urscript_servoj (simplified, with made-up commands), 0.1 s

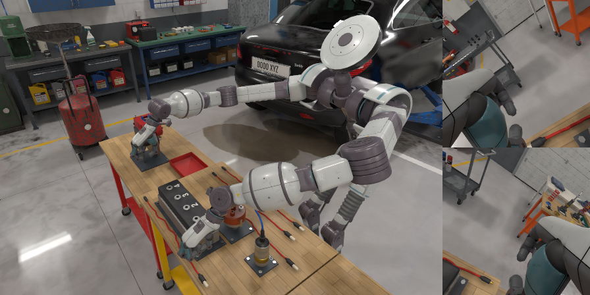R joints 101 40 -65 65 64 -65 16, 973 -341 242, -1 -1 -100, 99 11 -1, 15, tips 24 33 133, 26 83 135, 8 54 93. L joints 125 33 -123 76 69 -46 66, 942 221 140, -1 1 -100, -99 -14 1, 8, tips 25 -38 132, 27 -78 133, 9 -54 92. Torso joints 469. Base. Camera 1139 884 1009, -36 -77 -52, -90 44 -4
right: servoj([1.7564, 0.7040, -1.1262, 1.1343, 1.1118, -1.1372, 0.2736])
right: rq_move(223)
right: set_thumb([0.024, 0.033, 0.133])
right: set_index([0.026, 0.083, 0.135])
right: set_middle([0.008, 0.054, 0.093])
left: servoj([2.1740, 0.5698, -2.1384, 1.3240, 1.2066, -0.7978, 1.1584])
left: rq_move(238)
left: set_thumb([0.025, -0.038, 0.132])
left: set_index([0.027, -0.078, 0.133])
left: set_middle([0.009, -0.054, 0.092])
set_torso([0.469])
set_base([0.000, 0.000, 0.0000])

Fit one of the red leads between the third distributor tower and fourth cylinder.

right: servoj([1.7141, 0.6528, -1.1275, 1.0180, 1.1095, -1.0466, 0.2062])
right: rq_move(222)
right: set_thumb([0.024, 0.032, 0.134])
left: servoj([2.1413, 0.5637, -2.1404, 1.3122, 1.1753, -0.7779, 1.1819])
left: rq_move(221)
left: set_thumb([0.024, -0.033, 0.134])
left: set_index([0.026, -0.084, 0.136])
left: set_middle([0.009, -0.054, 0.093])
set_base([0.000, 0.000, -0.0002])
